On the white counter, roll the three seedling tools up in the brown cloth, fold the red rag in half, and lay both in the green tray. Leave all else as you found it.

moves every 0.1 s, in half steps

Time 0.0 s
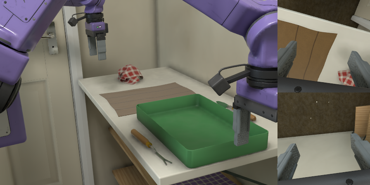C518 R551579385500600500458500591094e479484400 L460569569500600500458500591094e376510569

R500500500500500500491 L500500500500500500494
R495504511500484500500 L510504472500512500500
R485512529500458500482 L527514427500532500493
R477518545500434500500 L544522384500550500500
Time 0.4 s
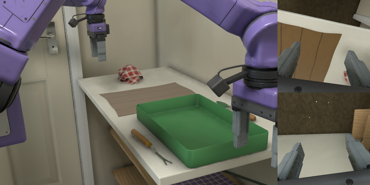C518 R550580388500600500448500585076e479484400 L463570563500600500467500594081e378509568

R474522553500422500491 L553526359500560500493e575472484
R473524557500416500500 L556528349500564500500e587474481
R473524559500416500491 L556528348498566499494e596478476
R472524561500414500500 L556528348498566499500e602480469
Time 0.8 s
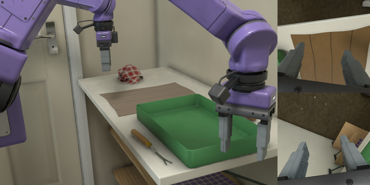C518 R546584397500600500415500553058e477482399 L472574540499600501501499600068e391504565

R471524558500414500491 L556528348498566499493e607486462
R471524558500414500500 L557528346498566499500e611492455
R471524558502416501490 L557528346498566499494e613498447
R471524558502416501500 L557528346498566499500e615504439
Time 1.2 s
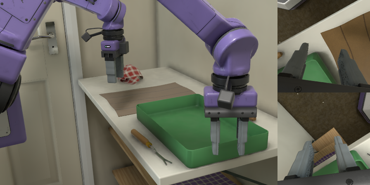C518 R541588406500600500400500509039e476481398 L481579516499600501536499593055e409502558

R473522559500416500500 L556528348497566497493e613512432
R478518548500432500500 L557528346497566497500e611520426
R485510531500456500500 L556530348496566499494e607528418
L556530348498566499500e605534409
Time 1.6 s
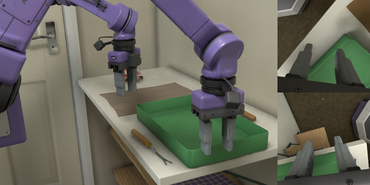C518 R538591413500600500404500474039e476481397 L490583493499600500567500575042e427504547

R497502503 L557530346498566499496e599542401
L551540357499562498500e588550404
L545558378499554498500e575560413
L532576411499540498500e558564435
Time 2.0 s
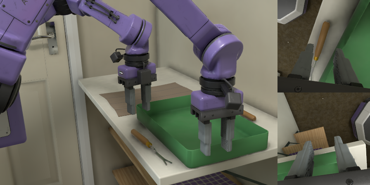C518 R538591413500600500404500472039e476481397 L498590471499600501587501549038e442511532

L520588445499524498500
L510574472
L505548489
hold
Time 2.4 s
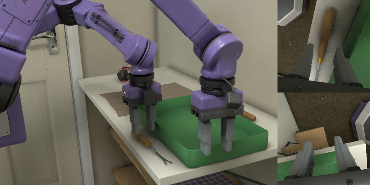C518 R538591413500600500404500472039e476481397 L500601466499600500590500543038e448519526

hold
hold
hold
L499502502
L499504504
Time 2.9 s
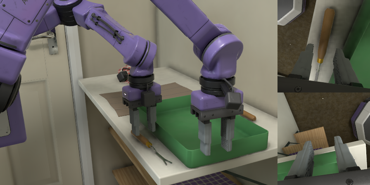C518 R538591413500600500404500472039e476481397 L500602466500600500590500543038e448520526

L496508507
L493510509500502500500
L493510510
L493510509
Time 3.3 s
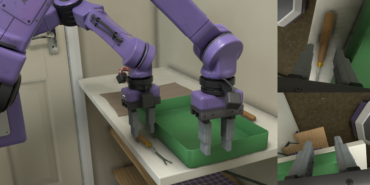C518 R538591413500600500404500472039e476481397 L499603467500600500591500542038e448520527

L496510507
L496512505
L498514501
L499516502
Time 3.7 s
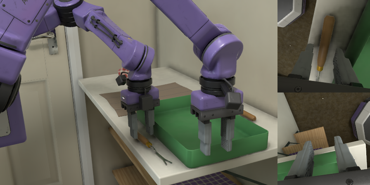C518 R538591413500600500404500472039e476481397 L499605468500600500591500542038e447521528

L500516500
L500516500
L500514500
L500514500
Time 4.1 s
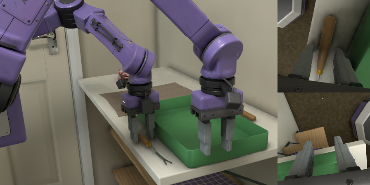C518 R538591413500600500404500472039e476481397 L499608468500600500591500542038e448522527

L500516500
L500516500
L500516500
L500514500
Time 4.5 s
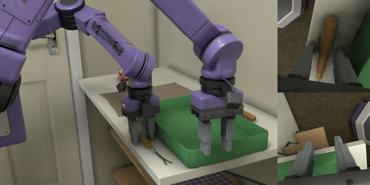C518 R538591413500600500404500472039e476481397 L499610468500600500591500542038e448523527

L500512500
L500500500
hold
hold
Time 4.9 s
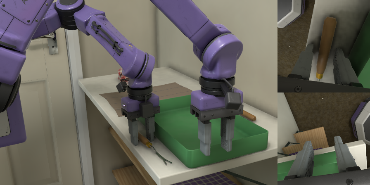C518 R538591413500600500404500472039e476481397 L499610468500600500591500542038e448523527

hold
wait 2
L500500500500500500462
hold
hold
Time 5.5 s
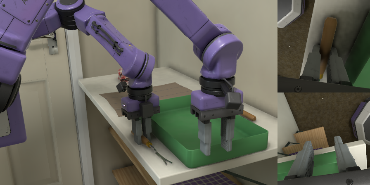C518 R538591413500600500404500472039e476481397 L499610468500600500591500542017e448523527

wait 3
R500496500 L500496500
R500486500e500486500 L500484500e499486502
R500468500e500468500 L500466500e499468502
R500448500e498450499 L500448500e499450502
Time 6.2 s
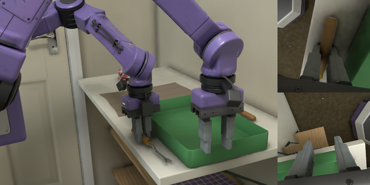C518 R538589413500600500404500472039e476479396 L499608468500600500591500542017e448521527

R498434499e494440498 L498434501e498438501
R498432499e494440498 L498432501e498436501
R498436499e496442499 L500436500e498440501
R500444500e500444500 L500444500e500444500
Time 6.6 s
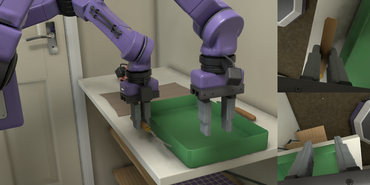C518 R537579413500600500404500472039e475470396 L499598468500600500591500542017e448511527

R500446500e502444501 L500446500e500446500
R500450500e504446501 L500450500e502446501
R500460500e508452502 L498460499e502454501
hold
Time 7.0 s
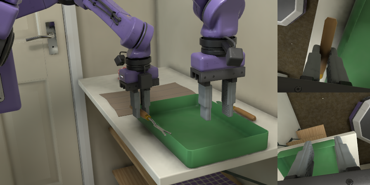C518 R538570413500600500404500472039e476461396 L499590468500600500591500542017e448503527

L500490500
hold
hold
hold
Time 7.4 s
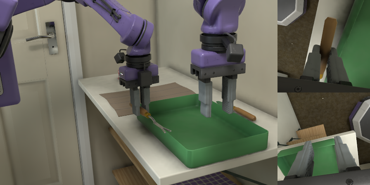C518 R538569413500600500404500472039e476460397 L499589468500600500591500542017e448501527

hold
hold
L496494501500504500500e499490498
L489486503499510502500e493468494
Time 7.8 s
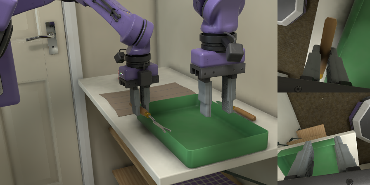C518 R538569413500600500404500472039e476460397 L499588468500600500591500542017e448501527

L479474507499516504500e485438485
L471464515499520504500e476410474
L470456525499520502500e464392467
L474454534500516500500e457390463
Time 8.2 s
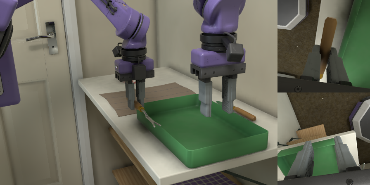C518 R538569413500600500404500472039e476460397 L495584470499600500595501532017e445489524

L481456538501512498500e455400462
L490462537e459422468
L495474526e471450477
hold
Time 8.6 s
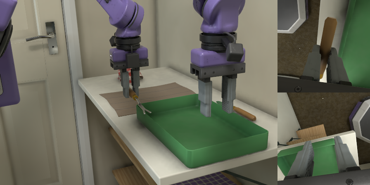C518 R538569413500600500404500472039e476460397 L493577475500600500596500527017e439475519

hold
hold
hold
hold
B500500504
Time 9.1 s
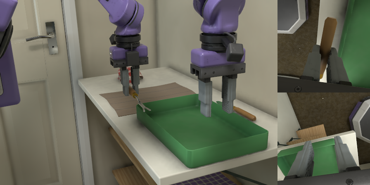C518 R538569413500600500404500472039e476460397 L492577476500600500596500527017e438474518

B500500512
B500500523
R499500504 L499500504 B500500533
B500500543
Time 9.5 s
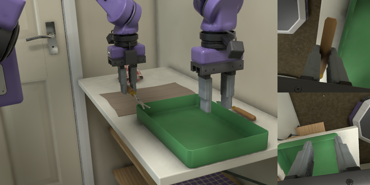C518 R539569422500600500406500467039e478460401 L490577481499600500594500533017e433474521

B500500552
R499498504 B500500560
B500500567
L499498502 B500500573
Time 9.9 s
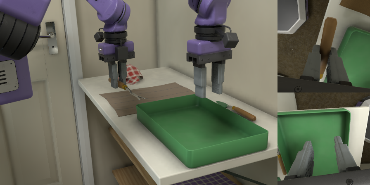C518 R540569447500600500413500451039e484460417 L482577498499600500588501548017e419474527

B500500577
R499500502 B500500581
R499500502 L498500501 B500500583
B500500584
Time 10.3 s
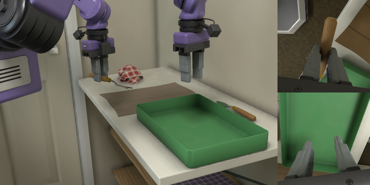C518 R534569482500600500426500432039e486460439 L466577517500600500574501567017e398474531

B500500583
B500500581
B500500578
B500500573
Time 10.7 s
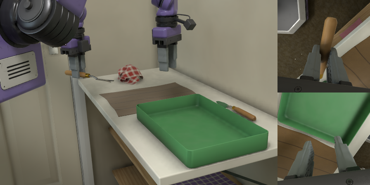C518 R520569514500600500444500417039e484460461 L445577532500600500556501583017e376474530

L501498498 B500500567
B500500560
B500500552
R501500496 B500500544
